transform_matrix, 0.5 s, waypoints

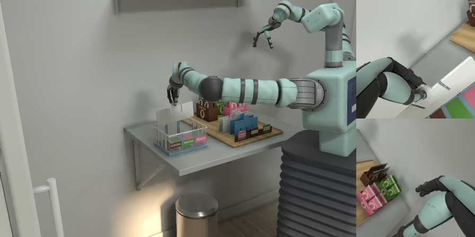R 479 -264 416, 0 0 -100, 100 -7 0, 81, tips 13 -10 103, 18 89 104, 3 90 105. L 649 237 204, 2 -10 -100, -96 26 -4, 0, tips 13 -33 105, 21 -44 106, 6 -46 105. Base. Camera -437 1459 701, 62 -71 -33, -76 -65 -2
right matrix: 0.070 0.998 -0.004 0.479 0.998 -0.070 -0.002 -0.264 -0.003 -0.004 -1.000 0.416; gripper: 0.081; thumb: 0.013 -0.010 0.103; index: 0.018 0.089 0.104; middle: 0.003 0.090 0.105
left matrix: -0.265 -0.964 0.019 0.649 -0.960 0.262 -0.096 0.237 0.088 -0.044 -0.995 0.204; gripper: 0.000; thumb: 0.013 -0.033 0.105; index: 0.021 -0.044 0.106; middle: 0.006 -0.046 0.105
base: 0.000 0.000 0.000

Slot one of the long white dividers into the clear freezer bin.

right matrix: 0.070 0.998 -0.004 0.479 0.998 -0.070 -0.001 -0.264 -0.002 -0.004 -1.000 0.416
left matrix: -0.265 -0.964 0.019 0.649 -0.960 0.262 -0.096 0.238 0.088 -0.044 -0.995 0.190; thumb: 0.016 -0.043 0.102; index: 0.019 -0.040 0.104; middle: 0.005 -0.041 0.103
